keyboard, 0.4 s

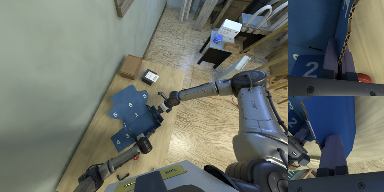R 120 723 158, -44 85 -30, 70 53 49, 0. L -15 823 -37, -12 98 17, 55 21 -81, 2. Base. Camera 875, 0 93 36, 100 0 0

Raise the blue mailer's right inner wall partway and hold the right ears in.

R> d30 f6 w21 L> x2
